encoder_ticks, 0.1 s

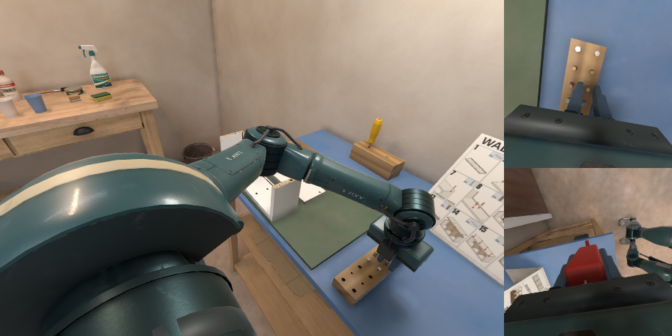R joints 80 58 -72 101 -93 100 -48, 463 -299 1013, 0 1 -100, -100 0 0, 42. L joints 75 36 -93 90 -113 72 58, 527 167 847, 20 1 -98, 0 -100 -1, 19. Torso joints 414. Base. Head 58 36. Camera 76 74 1358, 43 69 -58, 84 -54 0
2963,2710,1233,3197,992,3190,1499,42,2896,2458,990,3068,763,2866,2707,19,414,0,0,2048,2704,2454

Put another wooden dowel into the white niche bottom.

2964,2710,1233,3197,993,3191,1500,32,2895,2461,990,3073,758,2861,2710,0,414,0,0,2048,2704,2454
